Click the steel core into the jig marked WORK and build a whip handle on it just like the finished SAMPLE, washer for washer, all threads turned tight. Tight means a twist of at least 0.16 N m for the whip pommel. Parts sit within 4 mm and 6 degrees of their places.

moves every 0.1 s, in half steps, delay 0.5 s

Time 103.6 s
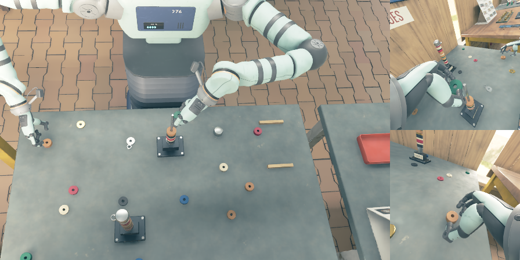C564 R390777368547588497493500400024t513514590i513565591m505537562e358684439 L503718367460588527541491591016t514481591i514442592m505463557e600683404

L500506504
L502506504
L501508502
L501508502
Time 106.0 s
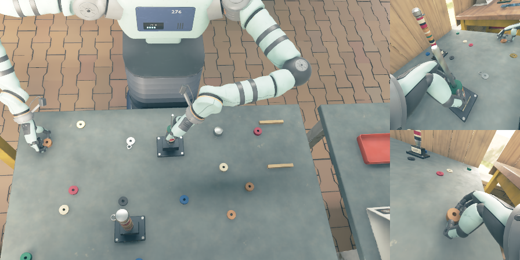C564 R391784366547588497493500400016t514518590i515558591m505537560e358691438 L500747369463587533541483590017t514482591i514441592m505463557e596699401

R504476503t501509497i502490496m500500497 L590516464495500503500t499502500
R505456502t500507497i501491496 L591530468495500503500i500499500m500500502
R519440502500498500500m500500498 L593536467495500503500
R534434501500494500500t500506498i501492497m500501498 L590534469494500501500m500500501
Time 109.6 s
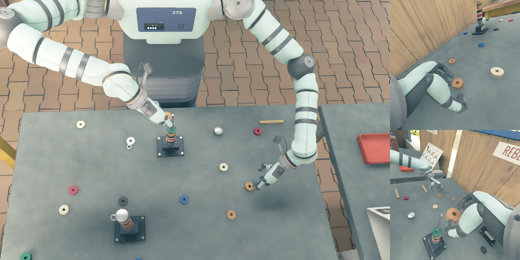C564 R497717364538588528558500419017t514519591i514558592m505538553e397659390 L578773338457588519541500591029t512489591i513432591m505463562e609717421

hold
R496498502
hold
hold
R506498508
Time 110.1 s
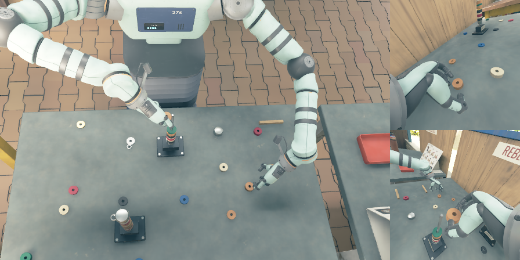C564 R497717364539588528558500419017t513519591i514558592m505538553e397659391 L578773338457588519541500591029t512489591i513432591m505463562e609717421

R514498515
R518498518
R520498517
R516500514
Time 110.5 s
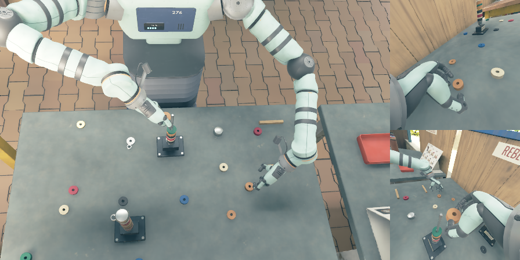C564 R496717364539588528558500419017t513519591i514558592m505538553e397659391 L578773338457588519541500591029t512489591i513432591m505463562e609717420

R510504511
R504504509
R501504506
R499506503 L497496504
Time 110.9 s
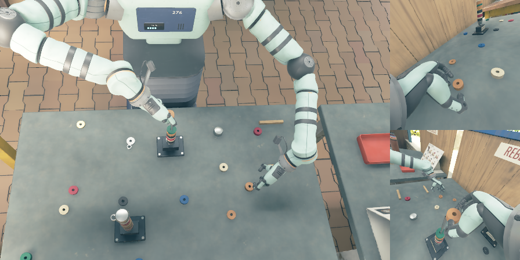C564 R501717367538588528558500419017t513519591i514558592m505538553e400658389 L578773338457588519541500591029t512489591i513432591m505463562e609717420

R499508503
R499508503
R497508504
hold
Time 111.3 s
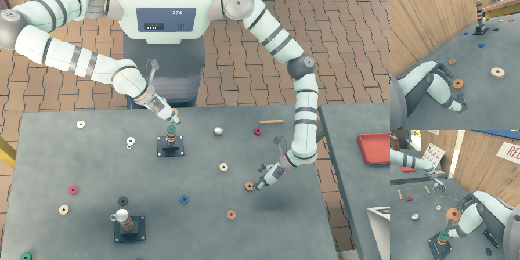C564 R502718368538588528558500419017t513519591i514558592m505538553e401658388 L578773338457588519541500591029t512489591i513432591m505463562e609717420

R498500501
hold
hold
R499514503
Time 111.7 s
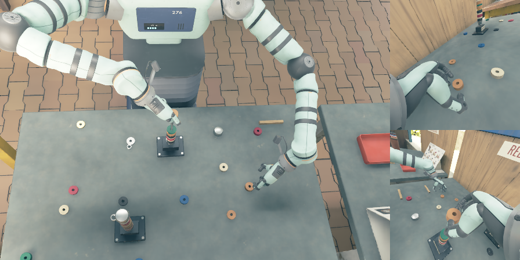C564 R502721368539588528558500419017t513519591i514558592m505538553e401660388 L578773338457588519541500591029t512489591i513432591m505463562e609717421

R499534503
R499552503
R498562501
R498564501
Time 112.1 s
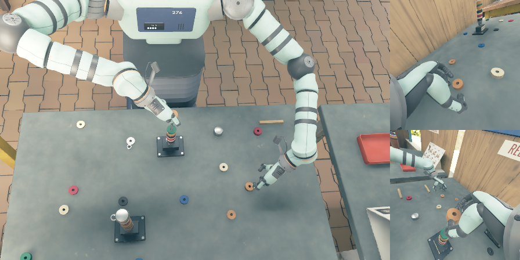C564 R502721368539588527558500419017t513519591i514558592m505538553e401660387 L578773338457588519541500591029t512489591i513432591m505463562e609717421

R497556504e505542487
R499542503498500501500e508534489
R499530503t500504498i501494498
R499522503500500500500t500501499i500498499
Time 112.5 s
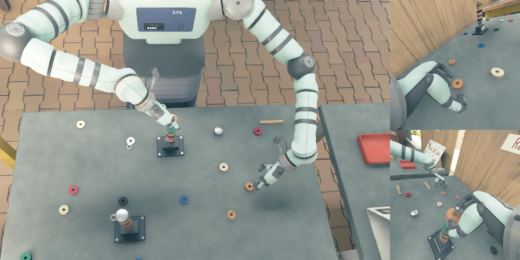C564 R502732368538588528558500419017t513519591i514558592m505538553e402668384 L578773338457588519541500591029t512489591i513432591m505463562e609717421

R499514503t500499500i500501500
Rt500498500i500501500
R496500500t500497500i500502500
R479492488t500497500i500502500
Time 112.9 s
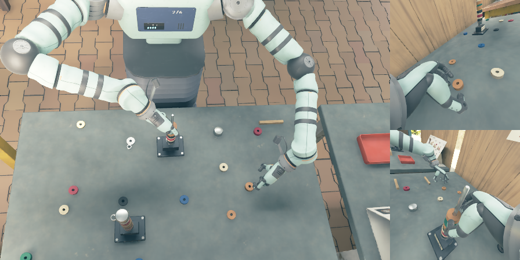C564 R502743368538588527558500419017t513519591i514558592m505538553e403677382 L578773338457588519541500591029t512489591i513432591m505463562e609717421

R461486475t499494500i499507499m500500501
R441490462500506500500i499507500m500499505
R427498456500516500500m500498506
R421514452500526500500t500499500m500499506
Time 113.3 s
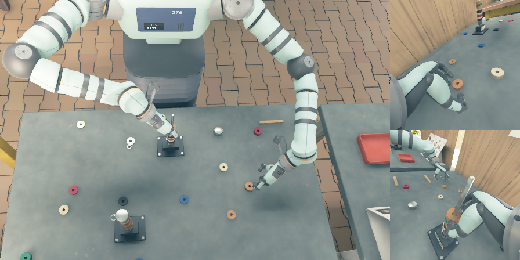C564 R502745368538588528558500419019t513517591i514560592m505538553e403679382 L578773338457588519541500591029t512489591i513432591m505463562e609717421

R419528453500532500500i500501500m500500505
R420532455500536500500
R422532456498536501500
R422532456498536501500m500500501e470524521
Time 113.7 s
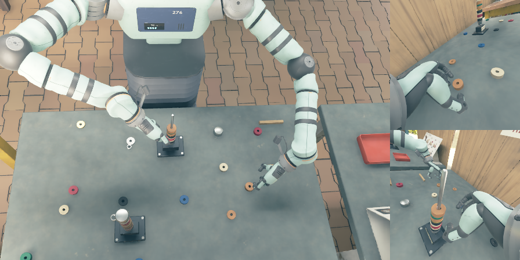C564 R488744358540588524551500414028t512511591i513567592m505536558e395674386 L578773338457588519541500591029t512489591i513432591m505463562e609717421

R421532454500538500500m500500501e473524522
R424532455500538500500e479528517
R421530454498536501500e483526515
R422532456498536501500
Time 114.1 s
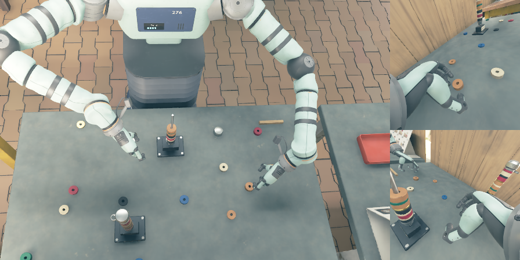C564 R473750349545588515531500405028t513511591i513568592m505536561e384682393 L578773338457588519541500591029t512489591i513432591m505463562e609717421

R423530453498538501500
R424534455500538500500
R424532455500536500500
R424532455499536503500
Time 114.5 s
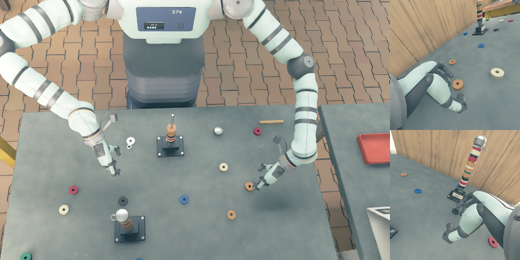C564 R456758338547588502503500400028t513511591i513568592m505536562e379687397 L578773338457588519541500591029t512489591i513432591m505463562e609717421

R424532455499536503500
R429530455498536501500e511524490
R435526459498534501500
R448520468498526501500
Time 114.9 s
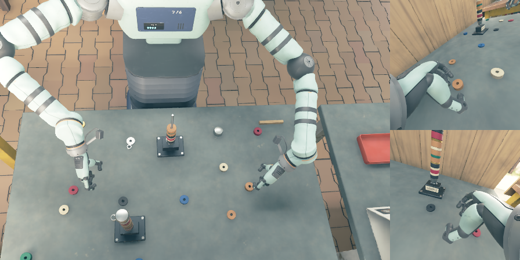C564 R437767325546588487472501404028t513511591i513568592m505536562e377692400 L578773338457588519541500591029t512489591i513432591m505463562e609717421

R465514479500518500500
R482506491500510500500
R495500498
hold
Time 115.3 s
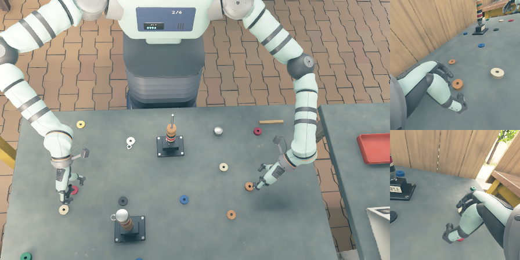C564 R423773316541588477451500413028t513511591i513568592m505536562e378697399 L578773338457588519541500591029t512489591i513432591m505463562e609717421

hold
hold
hold
hold
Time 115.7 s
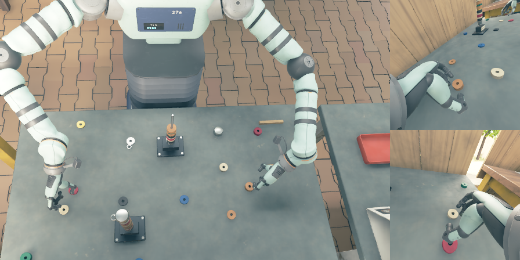C564 R418775313539588474444501417028t513511591i513568592m505536562e379699398 L578773338457588519541500591029t512489591i513432591m505463562e609717421

R504496503
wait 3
R491508487t500502499i500498499
R484520472t501505499i501496499m500500499
R484526472t500502500i500499500m500501500
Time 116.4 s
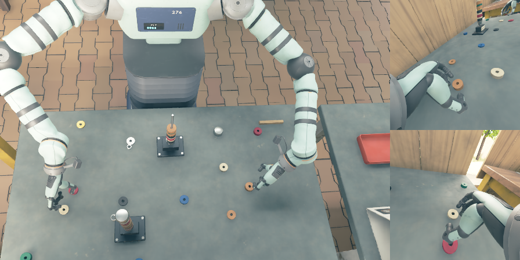C564 R419775313539588474444500417028t513511591i513568592m505536562e379699398 L578773338457588519541500591029t512489591i513432591m505463562e609717421

R489526479t501500500m500500501
R492522488t500498500m500500501
R496518497t500499500
R499510503
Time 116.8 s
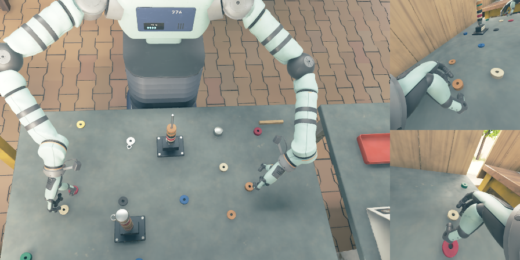C564 R417778310539588474444501417026t513513590i513566591m505536562e381701396 L578773338457588519541500591029t512489591i513432591m505463562e609717421

hold
hold
hold
R500502500
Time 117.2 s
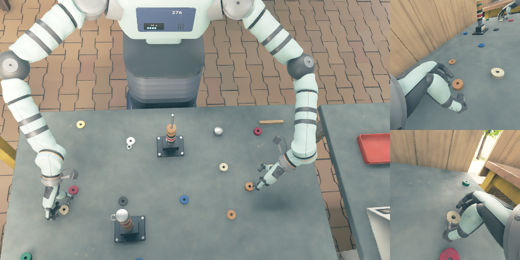C564 R415784306539588474444501417026t513513590i513566592m505537563e384706395 L578773338457588519541500591029t512489591i513432591m505463562e609717421

R500508500t500502500i500497500
Rt501505500i501495500
hold
Ri500495500
Ri500495500
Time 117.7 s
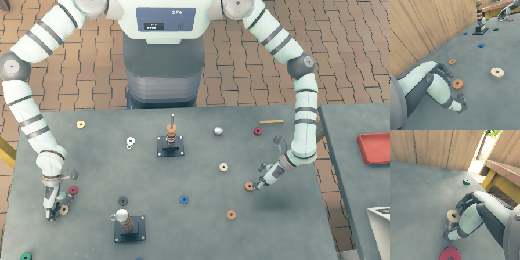C564 R415784306539588474444500417026t513513590i513566592m505537563e384706394 L578773338457588519541500591029t512489591i513432591m505463562e609717421

hold
Rt500499500i500500501
Rt500504499i501495498m500500498
Rt500512497i502488495m500500497
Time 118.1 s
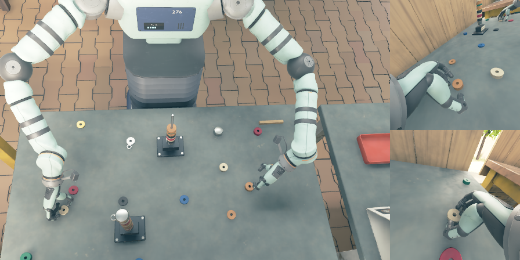C564 R415785306539588474444500417020t514517590i514562591m505537563e384707394 L578773338457588519541500591029t512489591i513432591m505463562e609717421

Rt501518494i503483492
Rt501516495m500500497
Rt501518494i503484494m500500497
R501498502t501516495i503486495
R501480502t500514495i502487495m500500497e500484496
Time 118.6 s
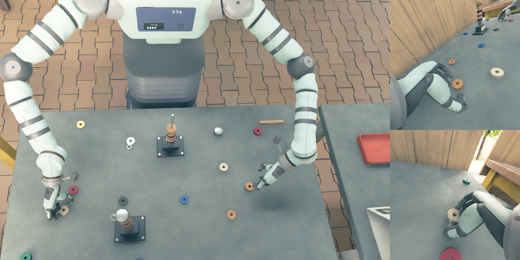C564 R415785306539588474444500417017t515518590i514558590m505537561e384707394 L578773338457588519541500591029t512489591i513432591m505463562e609717421

R504456503t500513495i501488495e495468498
R515436513500494500500t501508497i500492498m500500497e485456505
R530428525500486500500t501503498i500497499e482452509
R551430539500476500500m500500498e481452512
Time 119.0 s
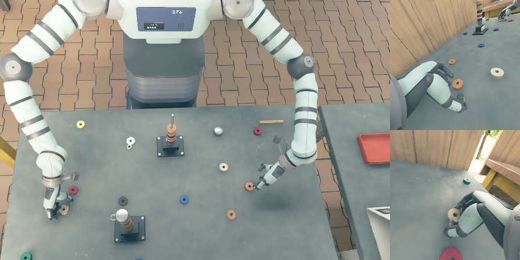C564 R415785306539588474444500417015t515519591i515557591m505537558e384707394 L578773338457588519541500591029t512489591i513432591m505463562e609717421

R569432548500468500500i500497499m500501498e484454512
R576436554500466500500m500501499e489458510
R578436553502466499500t500504498i501495499e493458508
R578438553502466499500e499458503
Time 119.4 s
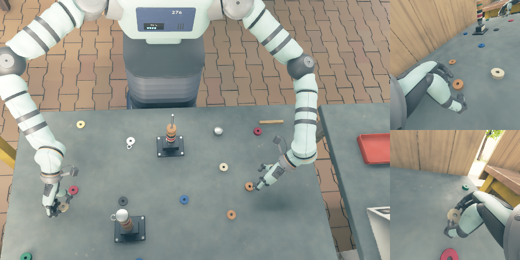C564 R420771310541588476450500414015t514519591i514557591m505537554e381698396 L578773338457588519541500591029t512489591i513432591m505463562e609717421

R577438556500464500500t500505498i501494498
R577436556502464499500
R579436555502466499500m500500499
R579436555502466499500
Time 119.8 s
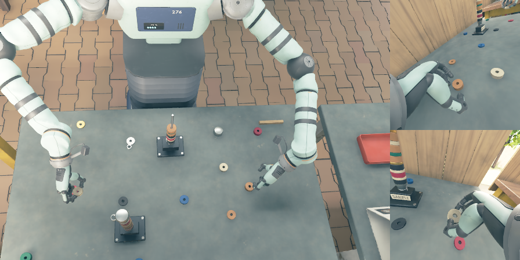C564 R434759320544588485469500405016t515519591i514558591m505538553e377688399 L578773338457588519541500591029t512489591i513432591m505463562e609717421

R579436555502464499500
R578436553500464500500
R579436555500464500500e524460486 Le496502497
R579436555502466499500e530462483
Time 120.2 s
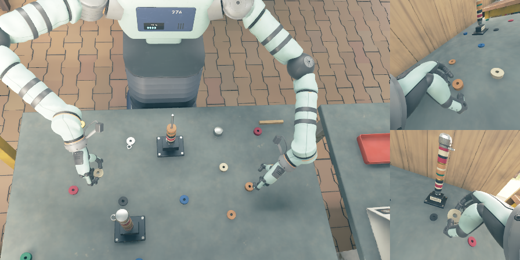C564 R451746331546589497494500400016t515519591i514558591m505538553e378680399 L578773338457588519541500591029t512489591i513432591m505463562e609717421

R579436555502466499500e531466482
R579438555501464497500e533468481
R577446556501466497500e539472479
R572460551500470500500
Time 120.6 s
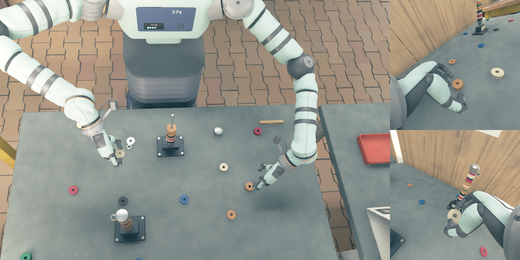C564 R468733343545589509520500402016t515519591i514558591m505538552e381672398 L578773338457588519541500591029t512489591i513432591m505463562e609717421

R565476546500474500500
R549490536500480500500
R534498528500486500500
R517498516501492497500t500504498i501496499
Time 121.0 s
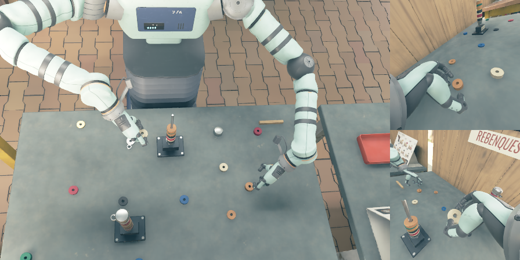C564 R485720355542588520544500410016t515519591i514558591m505538552e388664394 L578773338457588519541500591029t512489591i513432591m505463562e609717421

Rt499502499i500498500m500500501
Rt499501499m500500502
Rm500499503
Rm500499503
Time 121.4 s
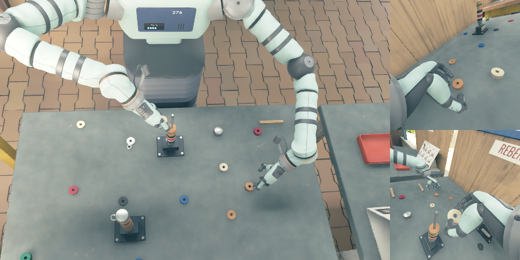C564 R496718363538589527557500418016t515519591i514558591m505538552e396663390 L578773338457588519541500591029t512489591i513432591m505463562e609717421

hold
hold
R496498502
hold
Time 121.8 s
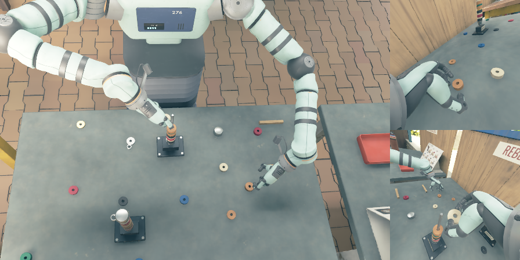C564 R497718364538588527558500419016t514519591i514558592m505537555e396663389 L578773338457588519541500591029t512489591i513432591m505463562e609717421

hold
R499498503
hold
R504498507501500502500 L493502495t501498500i500501500
R511498513504500503500 L483514479t501495499i501504499m500500499
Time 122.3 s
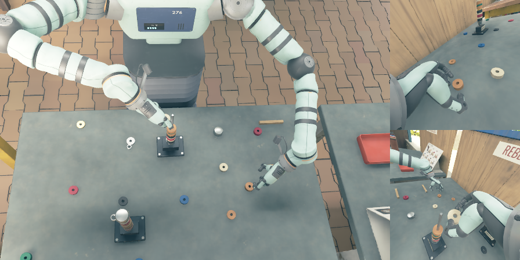C564 R496718364538588528558500419016t514519591i514558592m505537556e396663389 L578773338457588519541500591029t512489591i513432591m505463562e609717421

R517498516508500503500 L478522473t501498500i500501500m500500501
R520498517509500504500 L479526477t500496499i500504499m500500499
R520498517508500503500 L486524485t500501500i500500501m500500501
R514500515505500502500 L493522495
R508502512503500501500 L498516501
R504504509 Li500499500
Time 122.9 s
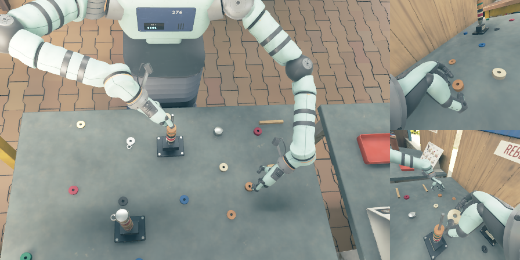C564 R499718366537588530558504419016t514519591i514558592m505537556e398663388 L575776334457588520541500591024t513486590i514435591m505463562e604719416

R502504504 Lt500501500
R499506503
R499508503
R498508501
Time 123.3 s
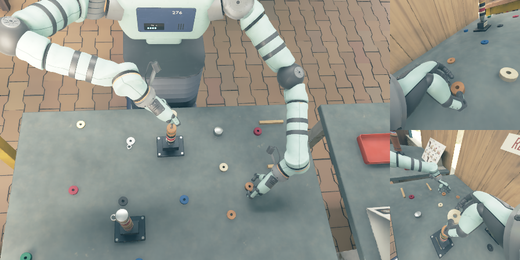C564 R502719368535587534558508419016t514519591i514558592m505537556e402662387 L574781331457588520541500591025t513486590i514435592m505463562e599723413

R496506502t500502498
hold
R499500503
hold
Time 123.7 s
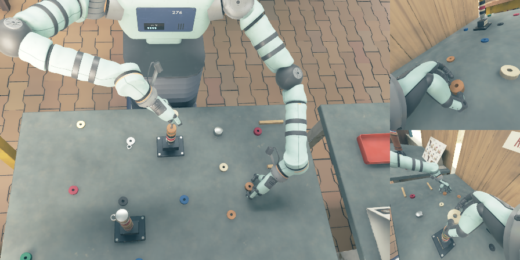C564 R503721369535587534558508419016t514519591i514558592m505537556e402663386 L574782331457588519541500591026t513487590i514434592m505463563e599723413

Rt500502499i500497499
R499504503 L496500502
R499520503 L496506502
R499536503 L497506504t500496500i500505500
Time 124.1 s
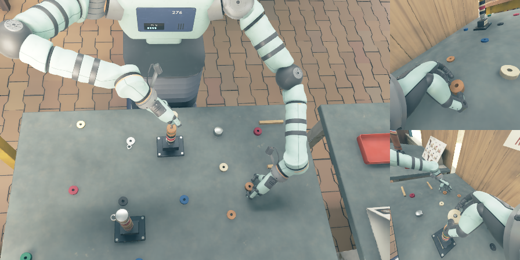C564 R502722369535587534558508419016t514519590i514558592m505537556e402663386 L574782331457588519541500591026t513487590i514434592m505463563e599723413

R498550501
R498554501 Li500505500
R499550503500500500500 Li501505500
R499540503 Lt500498500
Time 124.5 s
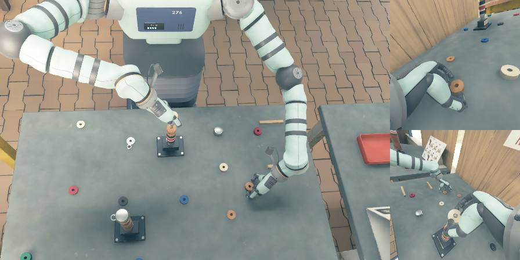C564 R503724369535587534558508419016t514519591i514558592m505537556e403665385 L574783331457588519541500591026t513487590i514434592m505463563e599723413

R496530502
R496520502t500501500i500498500 Li500503499
R499514503t499500500i500499500 Lt501492498i502510496m500500498
R499510503t500499500i500501500 Lt502485495i503516492m500500497
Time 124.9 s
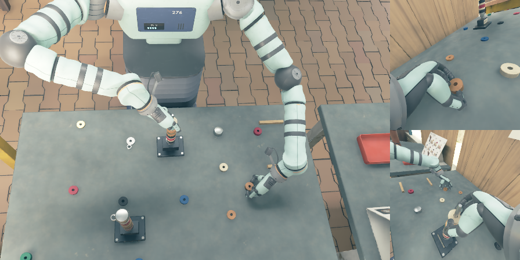C564 R503734369535587534558509419016t515519591i514558592m505537556e404672382 L574783332457588519541500591020t513484590i514439592m505463563e599723413

Rt500498500i500502500 Lt502485495
R488494495t500497500i500503500e497488504 Lt501484495i502516493m500500497
R471488483t499496500i499503500 Lt501486495i502514494m500500497
R449488474t498493500i499508500m500500502 Lt501487496i502513495
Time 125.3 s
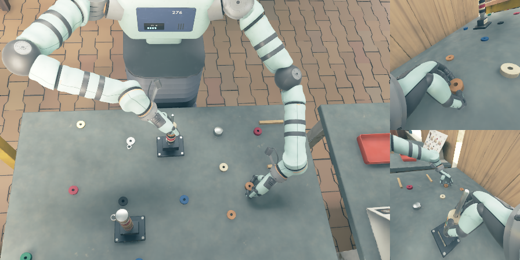C564 R502741369535587535558509419016t515519591i514558592m505537556e404677381 L574783332457588519541500591018t513483591i514442592m505463563e599723413

R426494468500504500500m500500504 Lt500489496i502512495m500500497
R410508467500506500500m500500505 L496484502t500491497i501511496
R403522477497508499500m500500504 L496466502t500492497i501509496m500500498
R400530483497510499500 L492448506t500493497m500500498e522470505
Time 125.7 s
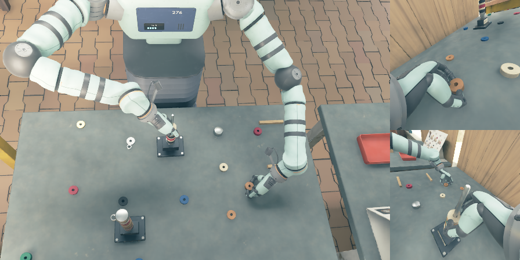C564 R500741367535587534558509419020t515516591i514561592m505537556e402675382 L574783331457588519541500591016t514482591i514443592m505463558e599723413

R401534485498510501500 L484432512t500494498i502508497m500500498
R401534489498510501500m500500501 L468426520i501508497
R402536495496510502500 L447426529t500495498i501507497m500499498
R402536506496510500500 L435426535
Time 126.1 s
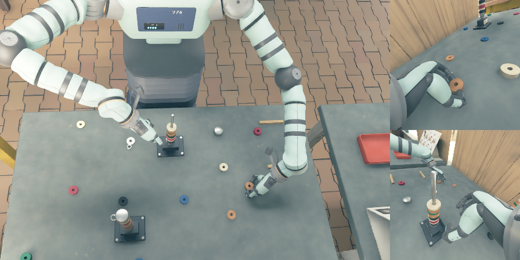C564 R484742360536587533556508417029t513511591i513568592m505536560e389675390 L573782331457588519541500591016t514482591i514442592m505463556e600722413

R403538517497510499500 L431428537
R408538530497512499500 L430428539t499496498i501507498
R413538545497512499500 L430426539
R422538559498510501500 L429426537
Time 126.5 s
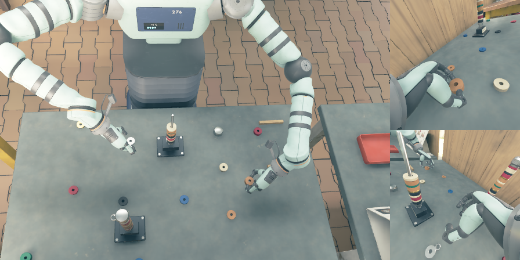C564 R463750356539588528549506413029t513511591i513568592m505536562e377678401 L568768334458589519541500591016t514482591i514442592m505463554e608713418

R429536569498510501500 L431428537e499456489
R443530566497508499500 L440436532e496460488
R462520550498506501500 L457452526
R475514539500504500500 L469466518
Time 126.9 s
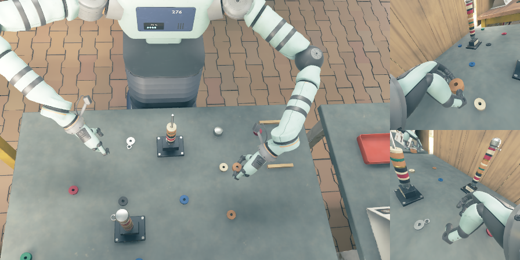C564 R439760362543588522541503409029t513511591i513568592m505536562e367680415 L551751343458589519541500591017t514481591i514442592m505462552e613703421

R479512535500504500500 L474470515i501506497
R479512535500504500500 L472468516
R478512536e485522546 L471468519
R478512533499502498500e484530553 L473468518i501507498e499494494
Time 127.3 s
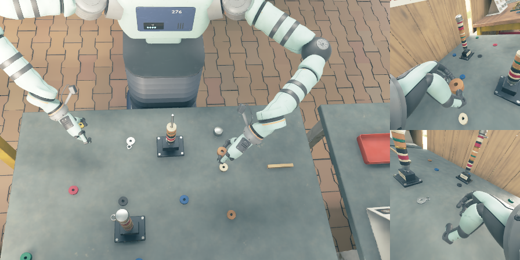C564 R427767374544588518535502406029t513511591i513568592m505536562e362679427 L539739349458589519541500591017t514481591i514442592m505462552e613694419

R477512534e485530555 L472470516t500495498i501508497e493484490
R473512536499504498500 L472470516t500494498i502509497
R474510538499506498500 L472470516
R476510537 L460458522
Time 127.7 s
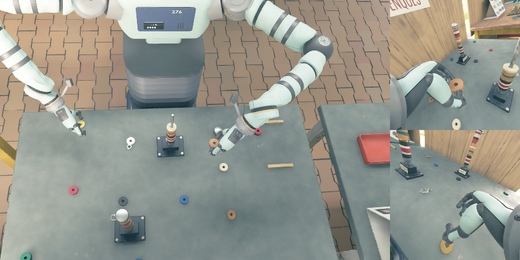C564 R422770381544589516532501405029t513511591i513568592m505536562e360679433 L533732352457588519541500591017t514481591i514442592m505462552e612691418

R476512537497504499500 L443448533i501508497
R480508528 L434452537t500495498
L435470535
L446486527
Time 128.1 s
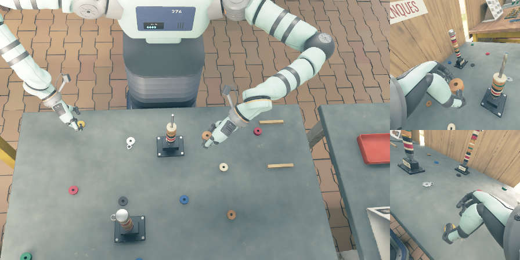C564 R417773388545588514529501404029t513511591i513568592m505536562e357684444 L526725356457588519541500591017t514481591i515442592m505462552e611687416

L463496520
L481500512
L495498507
hold
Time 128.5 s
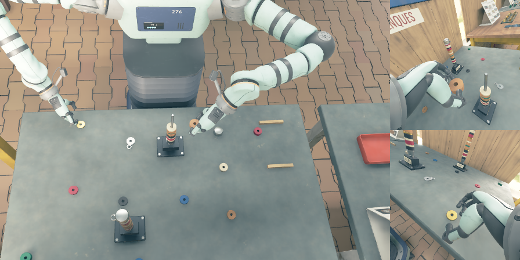C564 R413775393546588513527500404029t513511591i513568592m505536562e356687453 L514717362457589519541500591017t514481591i515442592m505462552e606682411

hold
hold
L501498502
hold
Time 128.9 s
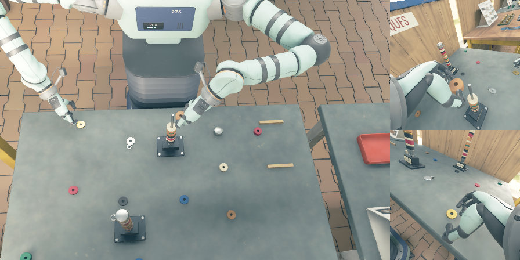C564 R413776393545588513527500404029t513511591i513568592m505536562e356687453 L506717365457588519541500591017t514481591i514442592m505462552e603681408

R501494502
hold
R502496504
hold
hold
